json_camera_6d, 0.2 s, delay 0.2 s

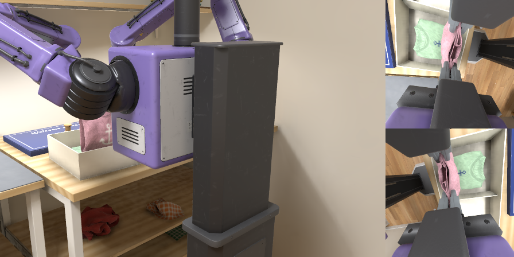R -254 -76 1203, -15 99 7, -67 -15 73, 9. L -324 -59 1143, 21 90 38, 67 15 -73, 7. Base. Camera 455, 1 -96 -27
{"right": {"position": [-0.254, -0.076, 1.203], "rotation": [-0.729, -0.067, -0.681, -0.667, -0.154, 0.729], "gripper": 0.009}, "left": {"position": [-0.324, -0.059, 1.143], "rotation": [0.714, -0.402, 0.573, 0.669, 0.150, -0.728], "gripper": 0.007}, "base": [0.000, 0.000, 0.000]}

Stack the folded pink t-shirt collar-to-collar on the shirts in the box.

{"right": {"position": [-0.248, -0.058, 1.207], "rotation": [-0.747, -0.076, -0.660, -0.659, -0.037, 0.751], "gripper": 0.006}, "left": {"position": [-0.318, -0.040, 1.147], "rotation": [0.697, -0.405, 0.592, 0.662, 0.045, -0.748], "gripper": 0.006}, "base": [0.000, 0.000, 0.000]}
